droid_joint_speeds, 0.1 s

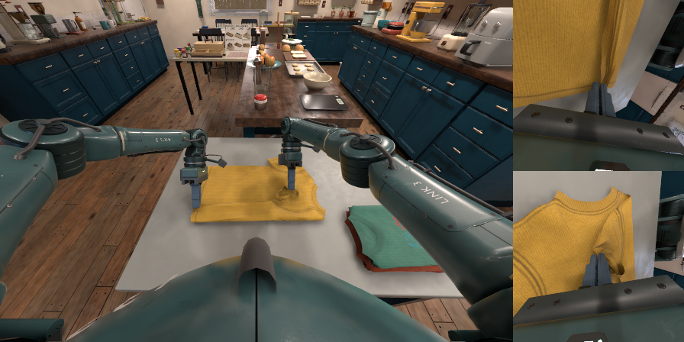R joints 78 0 -111 22 119 -108 -68, 492 -123 826, -64 -1 -77, -77 0 64, 2. L joints 86 26 -116 67 -58 95 -55, 421 195 824, -64 1 -77, -77 0 64, 2. Torso joints 372. Base. Head 0 46. Camera 110 0 1301, 69 0 -72, 0 -100 0

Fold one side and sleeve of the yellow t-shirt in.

[-0.05, -0.15, -0.02, -0.32, -0.03, -0.08, -0.15, 1.00, -0.03, -0.09, 0.02, -0.23, 0.00, 0.08, -0.12, 1.00, 0.000, 0.000, 0.000, 0.00, 0.00, 0.00]
